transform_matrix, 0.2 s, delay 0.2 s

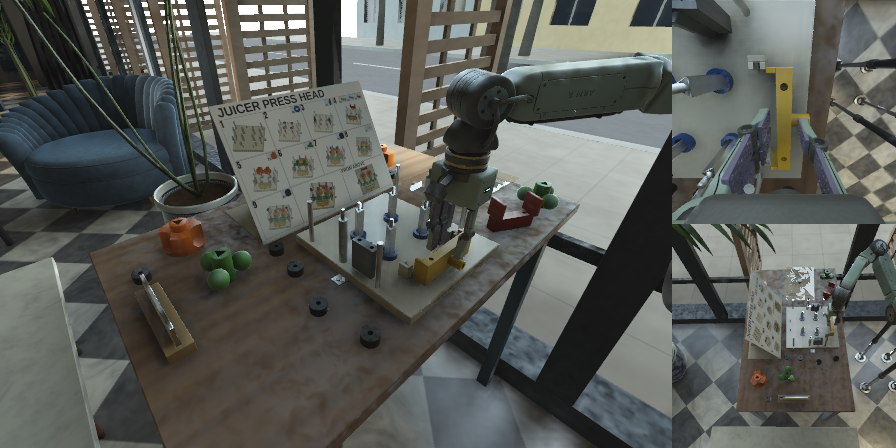R 539 -51 74, 0 0 -100, -100 0 0, 35. Base. Camera 313 407 422, 64 -55 -54, -66 -75 -1
matrix: -0.002 -1.000 -0.002 0.539 -1.000 0.002 -0.001 -0.051 0.001 0.002 -1.000 0.074; gripper: 0.035
base: 0.000 0.000 0.000

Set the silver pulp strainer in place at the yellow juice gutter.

matrix: 0.007 -1.000 -0.003 0.541 -1.000 -0.007 -0.001 -0.048 0.001 0.003 -1.000 0.101; gripper: 0.028
